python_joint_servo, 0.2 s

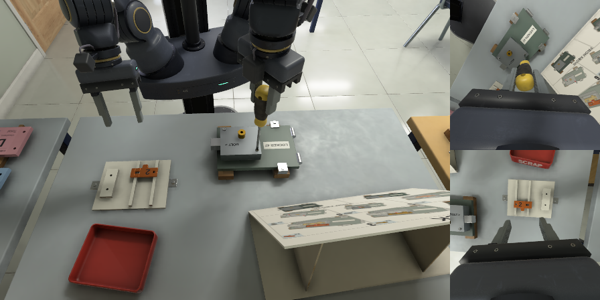R joints 38 4 45 118 140 -45 35, 430 -246 162, 38 -4 -93, -12 -99 0, 60. L joints -22 43 9 58 -24 91 -36, 538 45 231, -1 2 -100, 93 37 0, 33. Torso joints 422. Base. Camera 870 -126 582, -56 15 -82, 28 96 -2
right.servo_j([0.658, 0.075, 0.794, 2.057, 2.450, -0.788, 0.609])
right.gripper.move(0.060)
left.servo_j([-0.388, 0.750, 0.162, 1.011, -0.428, 1.591, -0.633])
left.gripper.move(0.033)
torso.move(0.422)
base.move(0.000, 0.000, 0.000)

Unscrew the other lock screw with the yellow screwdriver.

right.servo_j([0.659, 0.075, 0.794, 2.056, 2.451, -0.788, 0.608])
left.servo_j([-0.431, 0.751, 0.055, 1.008, -0.349, 1.577, -0.128])
left.gripper.move(0.024)
